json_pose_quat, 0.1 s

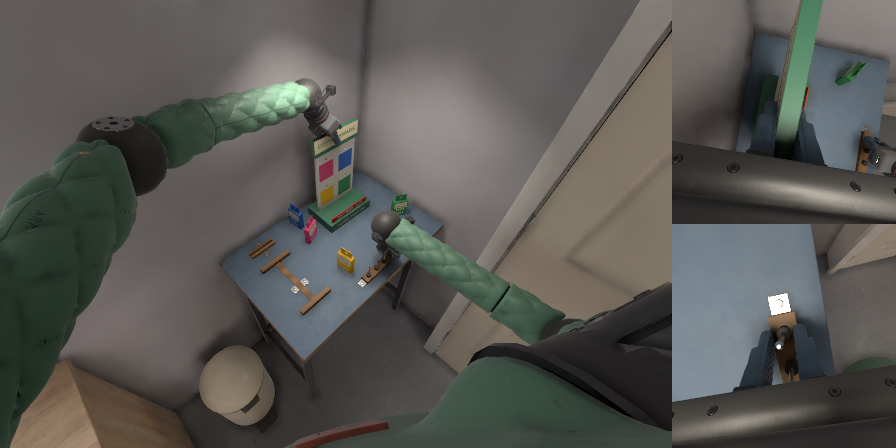R 630 -450 817, 12 -29 -95, -93 -38 0, 22. L 937 -365 1105, 17 -46 -87, -94 -34 0, 15. Base. Head -23 49. Camera 133 -36 1694, 60 -25 -76, -39 -92 0
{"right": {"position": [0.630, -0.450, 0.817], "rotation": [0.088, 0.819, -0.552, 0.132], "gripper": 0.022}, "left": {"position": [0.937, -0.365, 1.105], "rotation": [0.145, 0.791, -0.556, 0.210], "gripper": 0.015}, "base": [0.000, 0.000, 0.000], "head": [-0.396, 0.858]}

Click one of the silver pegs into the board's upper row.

{"right": {"position": [0.631, -0.450, 0.817], "gripper": 0.000}, "left": {"position": [0.937, -0.366, 1.097], "rotation": [0.146, 0.792, -0.556, 0.208], "gripper": 0.000}}
